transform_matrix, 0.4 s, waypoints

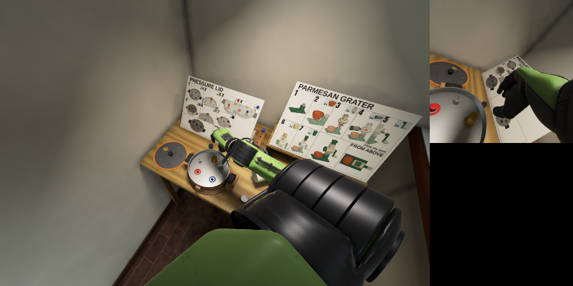R 432 -308 176, 31 -11 -95, 93 -15 32, 32, tips 15 24 125, 24 70 126, 6 70 126, -10 40 66. Base. Head -37 54. Camera 108 -44 772, 46 -35 -81, -60 -80 0
matrix: 0.180 0.935 0.306 0.432 0.982 -0.153 -0.111 -0.308 -0.057 0.320 -0.946 0.176; gripper: 0.032; thumb: 0.015 0.024 0.125; index: 0.024 0.070 0.126; middle: 0.006 0.070 0.126; ring: -0.010 0.040 0.066
base: 0.000 0.000 0.000
head: -0.650 0.950

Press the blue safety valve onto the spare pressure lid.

matrix: 0.178 0.936 0.304 0.431 0.982 -0.152 -0.108 -0.309 -0.055 0.318 -0.947 0.177; thumb: 0.015 0.023 0.125; index: 0.023 0.071 0.126; ring: -0.010 0.041 0.066
base: 0.039 -0.004 -0.233
